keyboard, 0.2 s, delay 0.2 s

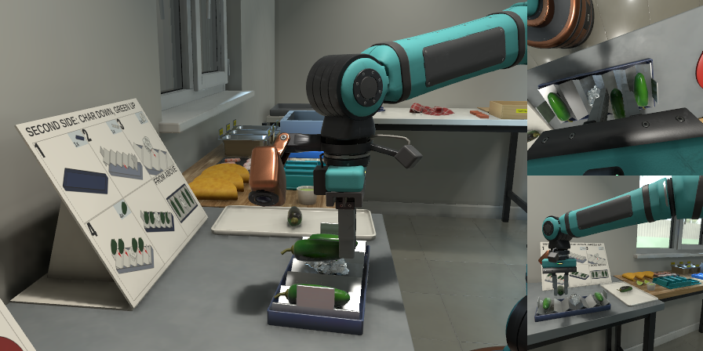R 118 268 693, 4 100 -1, -23 0 -97, 24. Camera 359, 0 23 97, 100 1 0

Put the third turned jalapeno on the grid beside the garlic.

> d1 f15 w1 x3
